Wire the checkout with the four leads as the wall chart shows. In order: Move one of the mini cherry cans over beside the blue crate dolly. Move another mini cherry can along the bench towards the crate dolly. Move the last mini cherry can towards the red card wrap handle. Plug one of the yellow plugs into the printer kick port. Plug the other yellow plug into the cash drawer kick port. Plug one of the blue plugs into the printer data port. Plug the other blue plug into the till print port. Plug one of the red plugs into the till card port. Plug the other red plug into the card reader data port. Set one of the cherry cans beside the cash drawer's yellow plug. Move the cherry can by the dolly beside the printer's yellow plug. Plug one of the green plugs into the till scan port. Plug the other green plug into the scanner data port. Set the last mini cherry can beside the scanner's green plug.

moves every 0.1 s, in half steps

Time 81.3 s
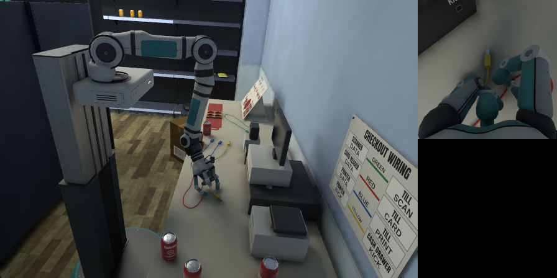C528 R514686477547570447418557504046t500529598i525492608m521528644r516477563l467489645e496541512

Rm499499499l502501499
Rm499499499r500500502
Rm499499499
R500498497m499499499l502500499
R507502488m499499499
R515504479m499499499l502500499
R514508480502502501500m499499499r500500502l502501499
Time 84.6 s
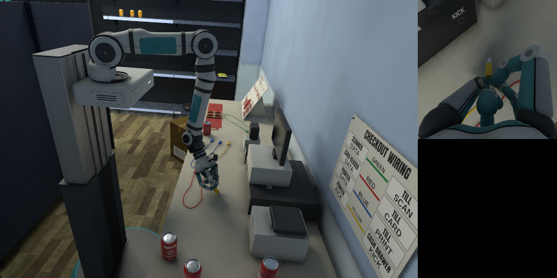C528 R517681474546571447418557505031t500529599i525492608m503512637r517477567l490503636e496535508

hold
hold
hold
Rm501503500r499502514l496500501
Rm505507499l492497500
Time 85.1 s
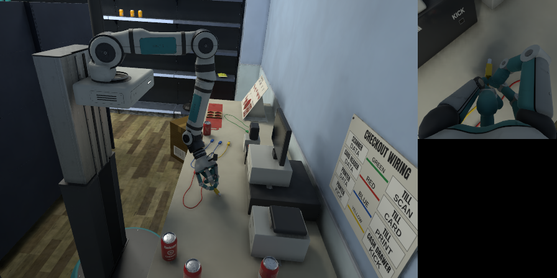C528 R517681474546571447418557505031t500529599i525492608m502513638r517477567l489504636e496535509

Rm508504500l493493500
Rm510503499l494491500
Rm512509505l488491506
Rm512513507l484492508
Rl484494507
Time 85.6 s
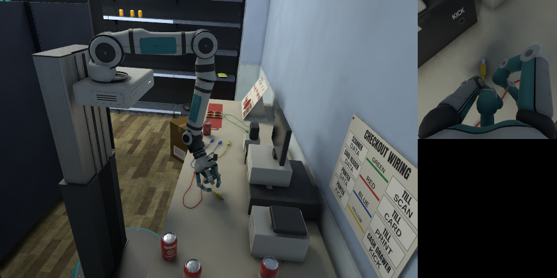C528 R517681474546571447418557505042t500529599i525492608m516524641r517477568l475493641e496535509

Rm506507505r499502514l488495505
Rm504504503
Rl497498502
Rm501501501
hold
R497498500m500499500r500500502
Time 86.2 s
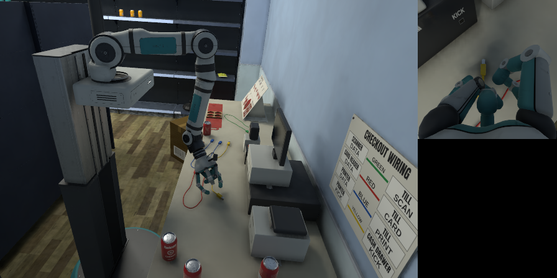C528 R517681474546571447418557505048t500529599i525492608m523532646r517477568l463488646e496535509

R491498508
R483498514498502499500m500499500r500500502
R482498516r500500502
R487500513r500500502
R492500506
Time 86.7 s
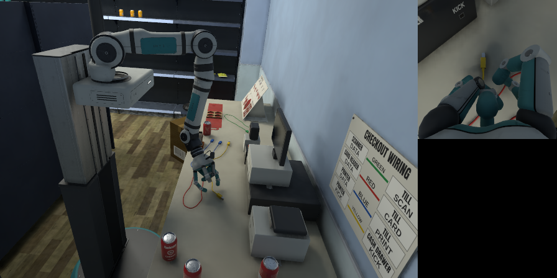C528 R514681478546571446418557505048t500529598i525492608m523531646r517477565l463488646e495536514

hold
Rr500500502
Rr500500502
Rr500500502
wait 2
R504510501
R510522503501500498500r500500502
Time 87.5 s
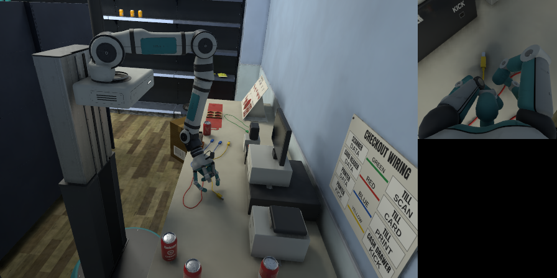C528 R514682478546571446418557505048t500529598i525492608m523531646r517477564l463488646e495536514

R512524505
R507518504
R503508500
hold
Rr500500502
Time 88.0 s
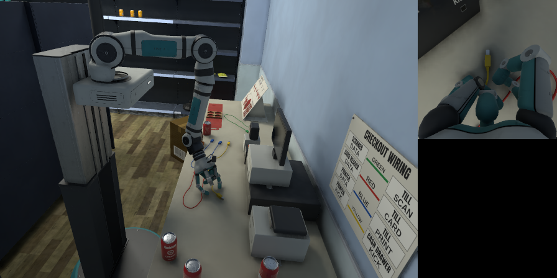C528 R516686479547570446418558505048t500529598i525492608m523531646r517477563l463488646e495540514

hold
hold
Rl501500500
hold
Rm499499499r500500502l502501500
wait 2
Rm499499499l502501499
Rm499499499
Rm499499499r500500502
Rm499499499l502500499
Rm499499499
Rm499498499
Rl502501499
R500500497r500500502
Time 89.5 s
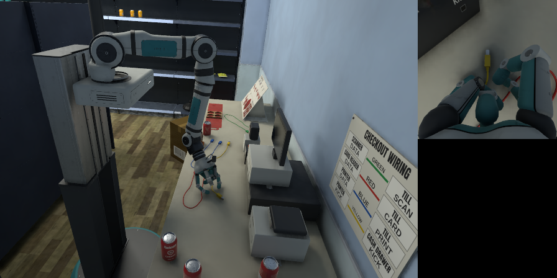C528 R516686479546571446418558505045t500530597i525492608m520527643r516477562l468489644e495540514

R507502488m499499499
R514506480500502500500m499499499l502501499
R511508480m499499499
R507508488m499499499
R502504494m499499499r500500502l502500499
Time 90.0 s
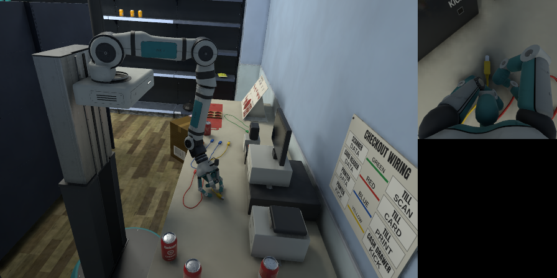C528 R519688475546571446418558506044t500530597i525492608m519526642r516477562l470490643e496542510

Rm499499499
Rm499499499l502500499
Rm499499499l502501499
R500502497m491488494r500500515l516506492
R501516496502500501500l516505492
R501528496502498501500m492489494r500500515l515505492
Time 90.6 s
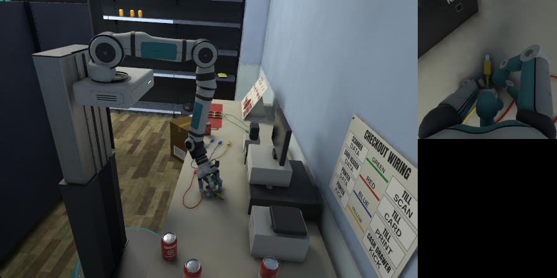C528 R520691475546571446418557506035t500530597i525492608m512514636r517476565l485494636e497544510

R501524496m493490495r499501514l513504493
R500516497m490493496l511506494
R498512496l509509494
Rl508512493
Rl508514492
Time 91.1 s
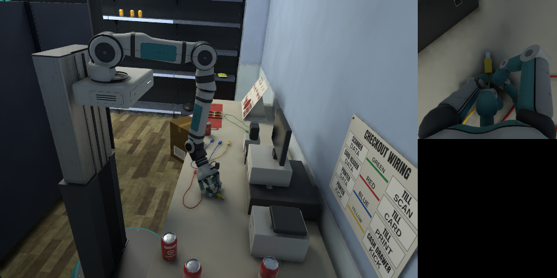C528 R520692475546571447418557505030t500529598i525492608m510504632r517476566l496495631e497546509

Rr499502514l507513492
hold
hold
hold
R495504493498500499500
R495498493
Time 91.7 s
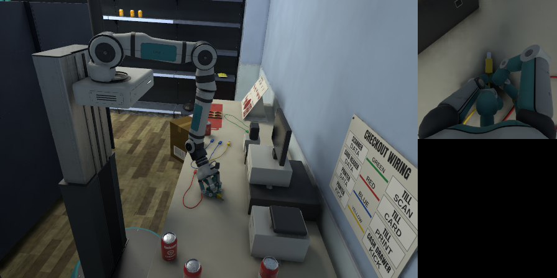C528 R520692475546571446418557505030t500530598i525492608m509506633r517476566l496497632e497546509

R494490495
R491480498
R492466501m493495495l509507491
R493458502m493493495l509507491
R495458503m492493495
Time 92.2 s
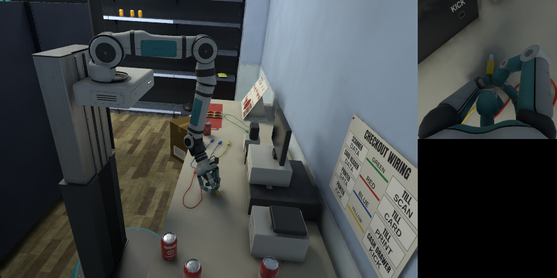C528 R519685475546571446418557505031t500529598i525492608m508509635r517476566l494502633e496540510

R495464503r499502514l509508491
R496478502m491492494l510508491
hold
hold
hold
hold
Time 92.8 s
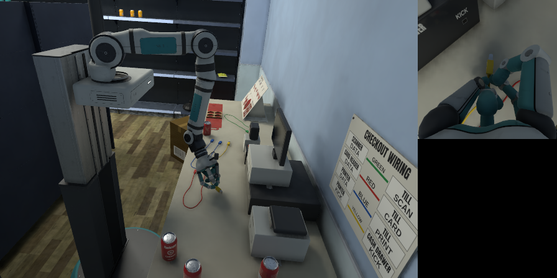C528 R518681476546571446418557505030t500529599i525492608m507509636r517476567l493503634e496535511

R497498497496494505500
R498498496491486511500
R498498496489480514500
R498498496489478514500
R498498496487476515500
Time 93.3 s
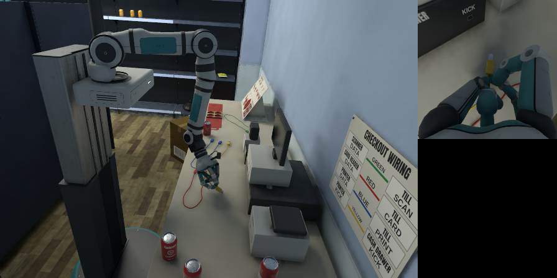C528 R518681475547571447414549490030t500529599i525492608m507509636r517476567l493503634e496535510

R498498496489476517500
R498498496489476517500
R497498495487476515500
R497498495487476515500
R498496496487476515500
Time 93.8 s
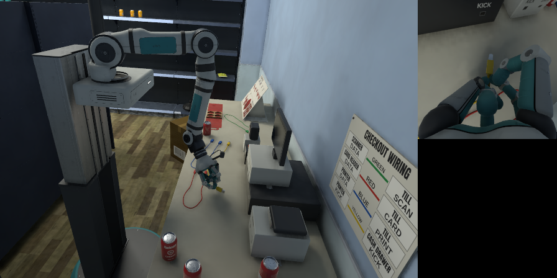C528 R518681475547572449412533465030t500529599i525492608m507509636r517477567l493503634e496534508

R498496496487476515500
R498498496487476515500
R498498496489476514500
R498496496489476514500
R498496496486476514500
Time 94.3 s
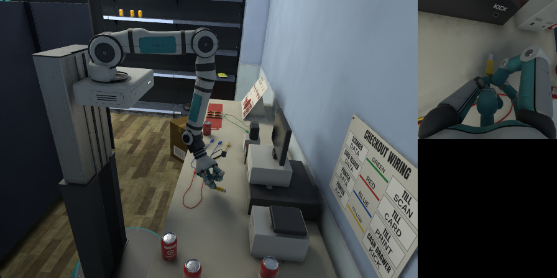C528 R518680474548573452420515442030t500529599i525492608m507509636r517477567l493503634e497533506

R498498496486476514500
R498498496487474515500
R497498495487474515500
R497498495489476514500
R497498497487476513500
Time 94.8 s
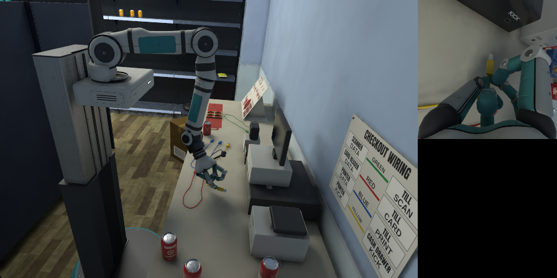C528 R518680473549574454435496424030t500529600i525492608m507509636r517477567l493503634e497533504

R498496496487476513500
R498498496486476514500
R498498496486476514500
R498498496489474514500
R498498496489474514500
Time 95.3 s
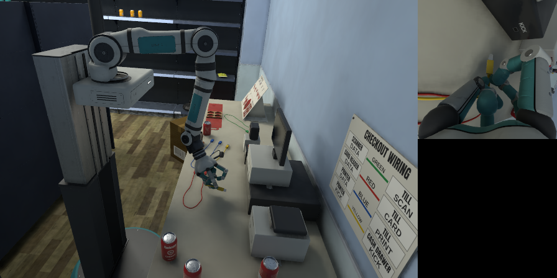C528 R518680473550574456456478413030t500529600i525492608m507509636r517477568l493503634e497532501

R497498495487476513500
R497498495487476513500
R498496496487474513500
R498496496487474513500
R498498496487476513500
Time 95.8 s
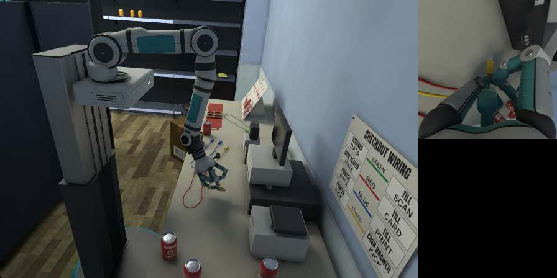C528 R518679472551575459481463409030t500529600i525492608m507509636r517477568l493503634e497531499

R498498496485476511500
R498498496485474511500
R498498496486474514500
R498496496487474513500
R498496496485476511500
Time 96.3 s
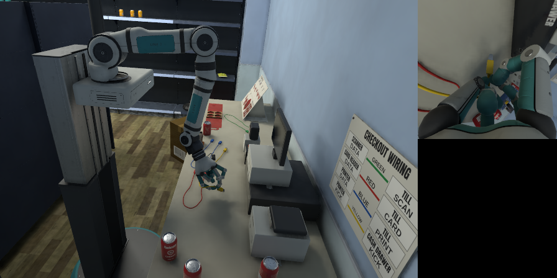C528 R518679472552576461508450414030t500529600i525492608m507509636r517477568l493503634e497531497

R498498496485476511500
R498498496487474513500
R497498495487474513500
R497496495485474511500
R498496496487474510500
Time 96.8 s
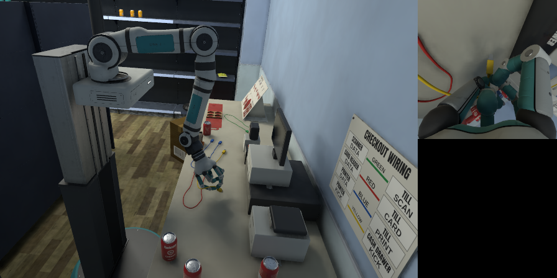C528 R518679471552577463533441426030t500529600i525492608m507509636r517477568l493503634e497530494

R498498496487474510500
R498498496485474511500
R498498496485476511500
R498498496485476511500
R497498495485474511500
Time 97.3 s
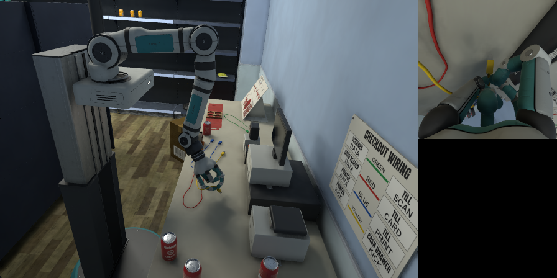C528 R518679470553577465555437445030t500529600i525492608m507509636r517477568l493503634e497529492

R497496495487474510500
R498496496487474510500
R498498496487474510500
R498498496485474509500
R498498496485474509500
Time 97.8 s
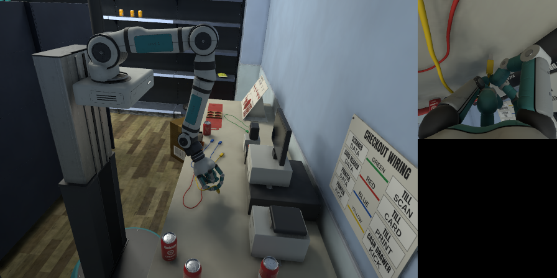C528 R518679470554578468571438467030t500529600i525492608m507509636r517477568l493503634e497529489

R498498496485474511500
R498498496485474511500
R498496496485474509500
R498496496485474509500
R498498496485474509500
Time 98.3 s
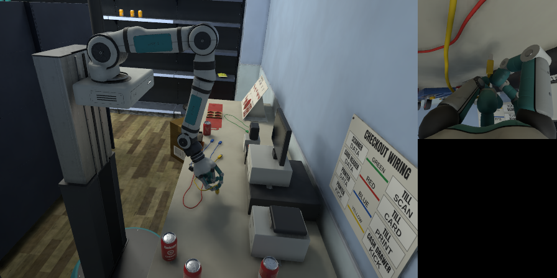C528 R518678469554578470582443498030t500529600i525492608m507509636r517477568l493503634e496528487

R498498496486476507500
R497498497492486504500
R497498497497496503500
hold
R498498499500500500500
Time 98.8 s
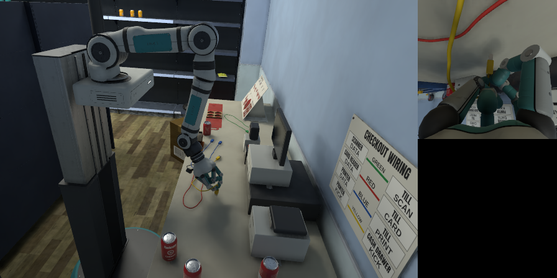C528 R518678469554579471584446511030t500529600i525492608m507509636r517477568l493503634e496528486

hold
hold
hold
R498498499495488503500
R498498496488478505500
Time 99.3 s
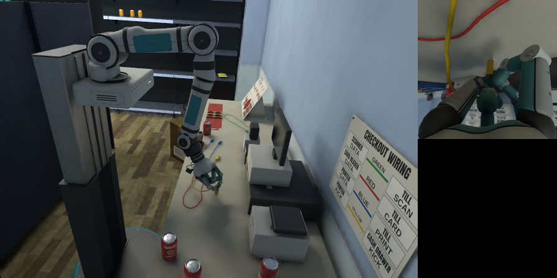C528 R518678469554579471584447514030t500529600i525492608m507509636r517477569l493503634e496528485

R498496496485474509500
R498498496485474509500
R498498496485474509500
R497498495485474509500
R498496496484472507500
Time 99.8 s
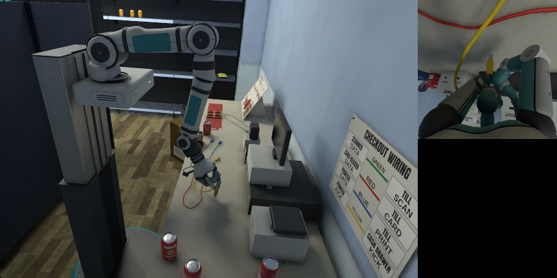C528 R518678468555579473581457539029t500529600i525492608m507509636r517477569l493503634e496527483

R498496496484472507500
R497498497486474507500
R498498496486474507500
R498498496484474507500
R498498496484474507500
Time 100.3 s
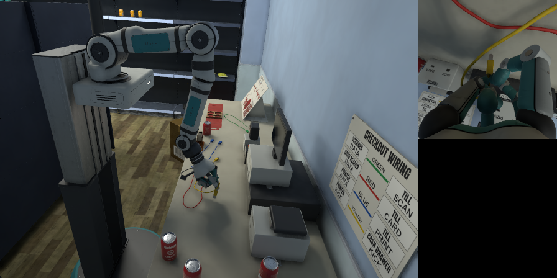C528 R518678467556580476569471566030t500529600i525492608m507509636r517477569l493503634e495527480

R497498497485474506500
R498496496485474506500
R498498496485474506500
R498498496485474506500
R498498496484474507500
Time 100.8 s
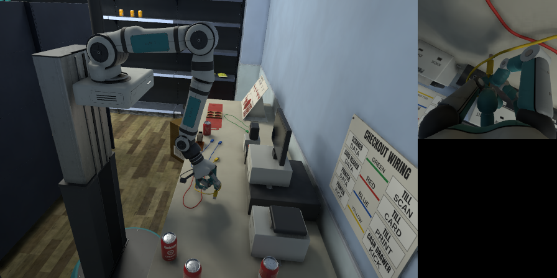C528 R518678467557579478554485583029t500529600i525492608m507509636r517477569l493503634e495527478

R498496496484474507500
R498496496485474506500
R497498497485472506500
R498498496485472506500
R498498496485474506500
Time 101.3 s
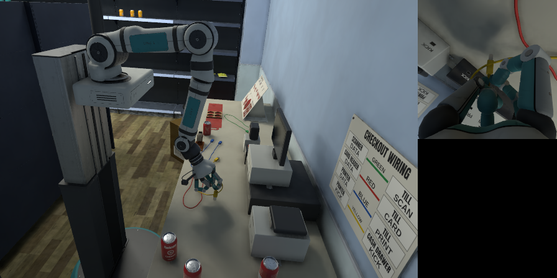C528 R518677466557580481529502596029t500529600i525492608m507509636r517477569l494503634e494526475

R498498496483474504500
R497498497483474504500
R497498497485474506500
R498496496486474504500
R498496496485474503500
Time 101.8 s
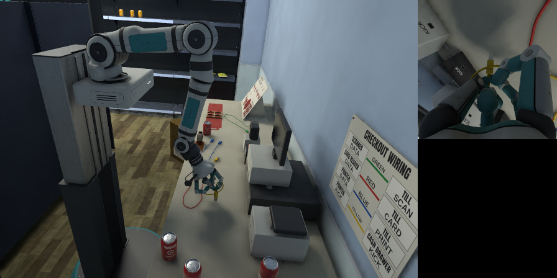C528 R518677465558580483504518598029t500529601i525492608m507509636r517477569l493503634e494526473

R498498496483474504500
R498498496483472504500
R500498497483472504500
R498498496485474503500
R498496496485474503500
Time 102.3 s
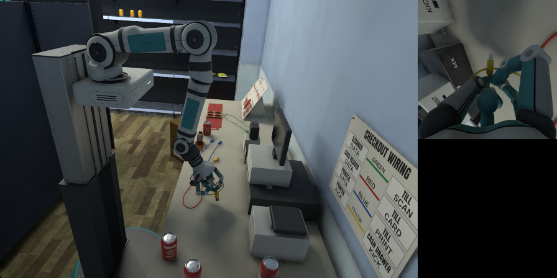C528 R518677465558580486479532592029t500529601i525492608m507509636r517477569l493503634e493526470

R497496497483474504500
R497498497482474503500
R497498497483474502500
R498498496485474503500
R498498496485474503500
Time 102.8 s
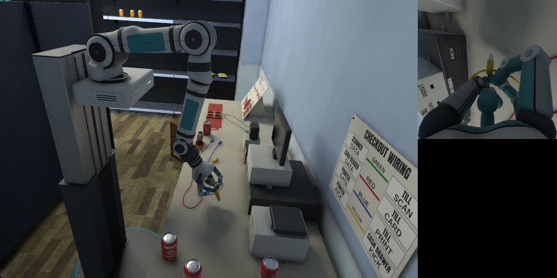C528 R518676464559580488456545578029t500529601i525492608m507509636r517477569l493503634e492526468

R498498496485474503500
R498498496483472502500
R498498493487474500500
R497500487497480497500
R498500480508490494500
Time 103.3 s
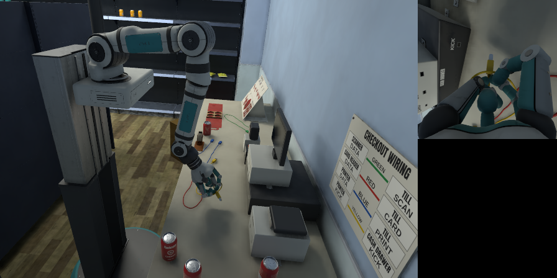C528 R518676463561579492440553560029t500528601i525492608m507509636r517477569l493503634e491526463

R498502477516498490500
R495502478522504489500
R495502481523506491500
R498502480523506491500
R497504479525504492500
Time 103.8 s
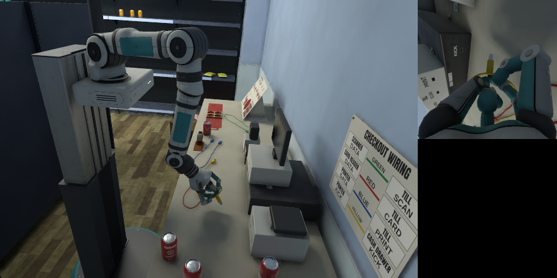C528 R518677457568573505446546570029t500528601i525492608m507509636r517477569l494503634e485530448

R497502479525504492500
R497502479523504491500
R498504480523502491500
R497504482522500492500
R497506482519500492500
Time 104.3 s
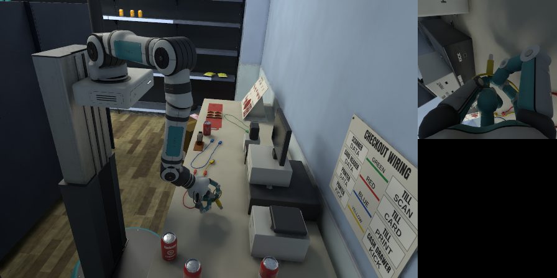C528 R518678452573565519450533580029t500528601i525492608m507509636r517477569l494503634e477536436

R497516487512500495500
R498524496
R499516502
hold
hold
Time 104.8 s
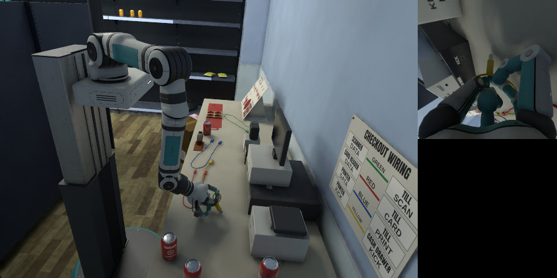C528 R518682451575562522451529582029t500528601i525492608m507509636r517477569l494503634e474542433

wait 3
R499500502
hold
R499498502
hold
hold
Rm503505501r499502514l491497507
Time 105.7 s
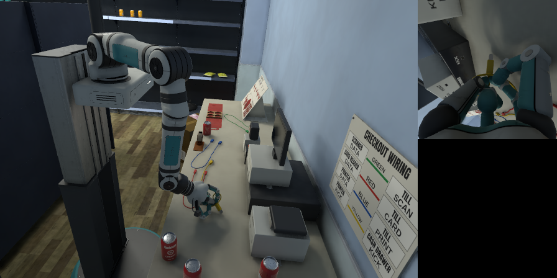C528 R518682451575563522451529582029t500528600i525492608m507509636r517477569l494503634e474542433

Rm505507499l492497500
Rm505507499l493494500
Rm505506499l493495500
Rm509511505l487494506
Rm510514507r498502514l484494508
